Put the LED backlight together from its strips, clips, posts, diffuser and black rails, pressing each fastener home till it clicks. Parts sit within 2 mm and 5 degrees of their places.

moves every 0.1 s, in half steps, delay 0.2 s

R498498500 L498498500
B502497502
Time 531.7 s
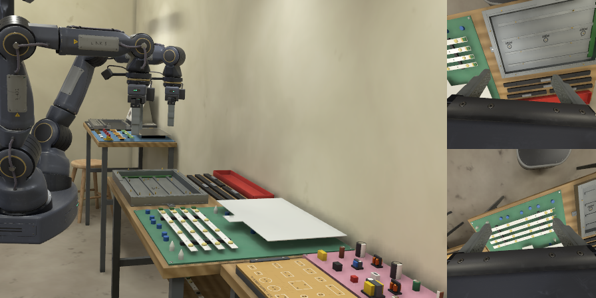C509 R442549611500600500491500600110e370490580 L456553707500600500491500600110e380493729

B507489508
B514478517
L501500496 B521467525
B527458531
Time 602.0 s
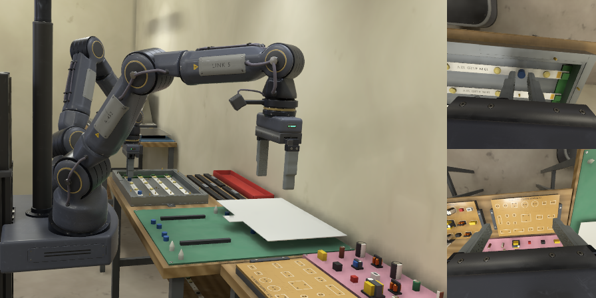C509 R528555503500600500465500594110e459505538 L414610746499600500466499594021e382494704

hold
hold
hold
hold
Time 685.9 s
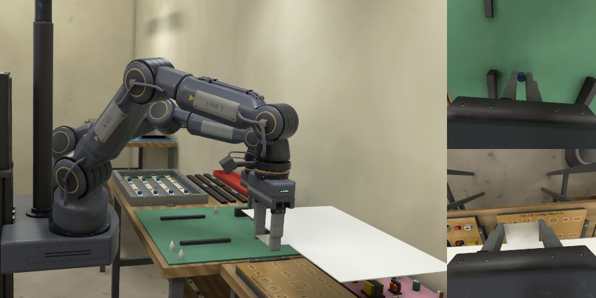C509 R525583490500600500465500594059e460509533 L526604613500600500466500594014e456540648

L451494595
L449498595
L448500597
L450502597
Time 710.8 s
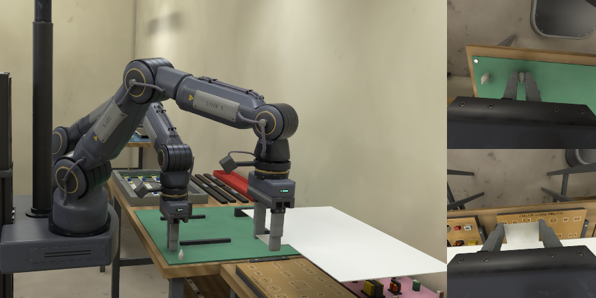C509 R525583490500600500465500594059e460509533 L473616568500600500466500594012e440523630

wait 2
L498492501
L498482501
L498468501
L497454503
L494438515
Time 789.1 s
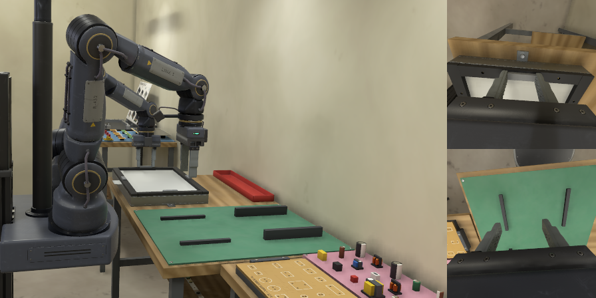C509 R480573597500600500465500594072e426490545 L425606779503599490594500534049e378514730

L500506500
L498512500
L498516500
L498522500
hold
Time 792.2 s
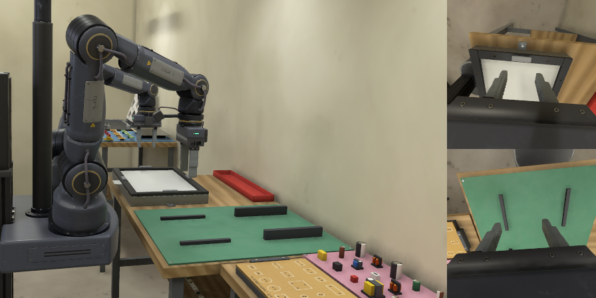C509 R480573597500600500466500594072e426490545 L425583779503600491594500534050e376508724

L499448498
L499472498
hold
hold
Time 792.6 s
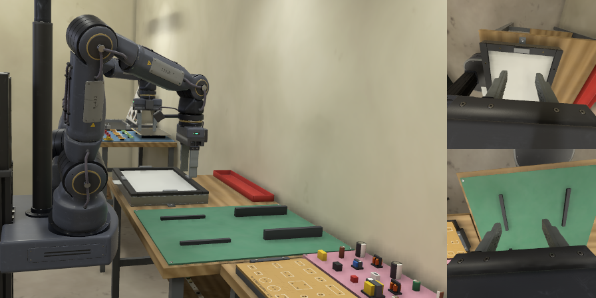C509 R480573597500600500466500594072e426490545 L425569779503599490594500534050e377505721

hold
hold
hold
hold
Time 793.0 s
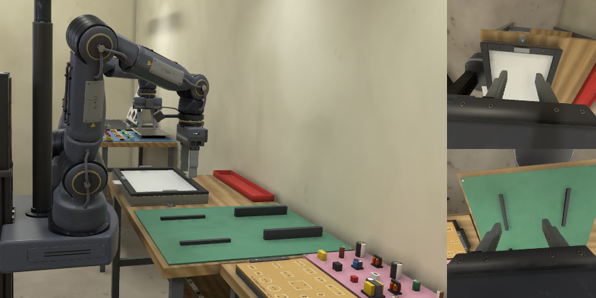C509 R480573597500600500465500594072e426490545 L425568779503599490594500534050e377505721

hold
hold
hold
hold
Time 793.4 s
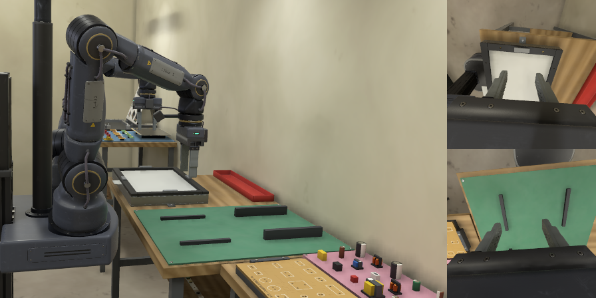C509 R480573597500600500465500594072e426490545 L425568779503599490594500534050e377505721

done
